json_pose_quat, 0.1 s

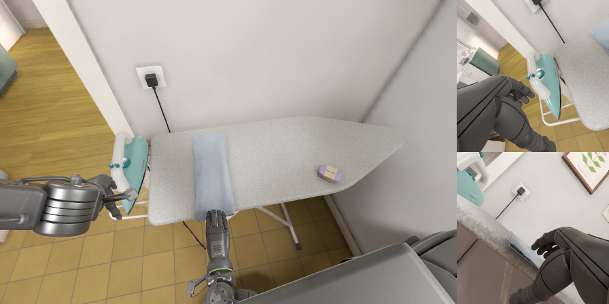R 353 -40 876, 71 -12 -70, 69 -12 72, 70, tips 13 -2 105, 18 80 105, 3 81 105, -10 81 102, -23 81 89. L 413 170 1062, 0 0 -100, -98 -20 0, 70, tips 12 2 105, 18 -81 105, 3 -80 106, -11 -81 102, -23 -78 90. Camera 124 -21 1533, 59 -18 -79, -29 -96 0
{"right": {"position": [0.353, -0.040, 0.876], "rotation": [0.299, 0.704, 0.593, 0.251], "gripper": 0.070, "thumb": [0.013, -0.002, 0.105], "index": [0.018, 0.080, 0.105], "middle": [0.003, 0.081, 0.105], "ring": [-0.010, 0.081, 0.102], "little": [-0.023, 0.081, 0.089]}, "left": {"position": [0.413, 0.170, 1.062], "rotation": [0.000, -0.775, 0.632, -0.002], "gripper": 0.070, "thumb": [0.012, 0.002, 0.105], "index": [0.018, -0.081, 0.105], "middle": [0.003, -0.080, 0.106], "ring": [-0.011, -0.081, 0.102], "little": [-0.023, -0.078, 0.090]}}

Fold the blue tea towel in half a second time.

{"right": {"position": [0.365, -0.042, 0.876], "thumb": [0.013, -0.002, 0.104], "index": [0.018, 0.081, 0.105], "middle": [0.003, 0.081, 0.106], "ring": [-0.010, 0.082, 0.102], "little": [-0.023, 0.082, 0.090]}, "left": {"position": [0.414, 0.170, 1.062], "thumb": [0.013, 0.002, 0.105], "little": [-0.023, -0.081, 0.089]}}
